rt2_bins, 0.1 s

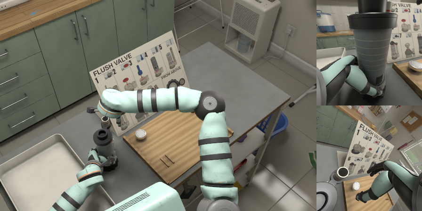R 579 -246 216, 0 0 -100, 61 -79 0, 59, tips 13 3 105, 20 75 106, 6 76 106. L 574 -152 48, 7 -68 -73, -99 -10 0, 62, tips 13 -2 105, 18 -77 106, 3 -77 105. Base. Camera -89 132 1129, 51 -42 -75, -63 -78 0

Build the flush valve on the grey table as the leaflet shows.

0 129 120 124 128 128 143 66 128 128 128 128 128 128 128 128 128 128 128 128 128 128 128 103 128 128 128 128 128 128 128 128 128 128 128 128
